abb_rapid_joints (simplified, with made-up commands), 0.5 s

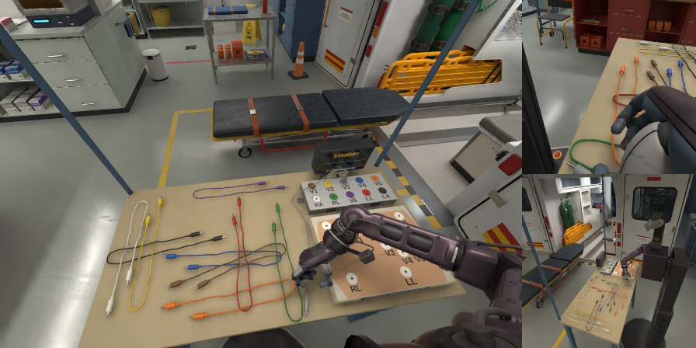R joints 25 62 -59 112 -74 68 138, 238 -151 931, -59 7 -81, 12 99 0, 21, tips 14 16 90, 14 62 91, 6 37 62, -8 34 55, -18 33 50. Torso joints 790. Base. Head -7 49. Camera 127 -12 1508, 65 -8 -76, -12 -99 0
MoveAbsJ [25.4,61.9,-59.4,111.6,-73.6,67.9,137.8], v10, fine, tool0;
g_MoveTo 20.6;
Set_thumb [13.5,16.4,90.3];
Set_index [13.6,62.3,91.2];
Set_middle [5.5,36.8,62.1];
Set_ring [-8.2,34.2,55.2];
Set_little [-18.0,32.8,49.9];
Set_torso [790.2];
Set_base [0.0,0.0,0.0];
Set_head [-6.8,49.3];

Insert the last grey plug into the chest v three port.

MoveAbsJ [22.5,56.3,-61.7,101.2,-76.1,66.2,130.4], v150, fine, tool0;
g_MoveTo 20.7;
Set_thumb [12.9,15.9,90.0];
Set_index [13.5,62.2,91.1];
Set_middle [5.5,36.8,62.2];
Set_ring [-8.2,34.2,55.4];
Set_little [-17.8,32.8,49.6];
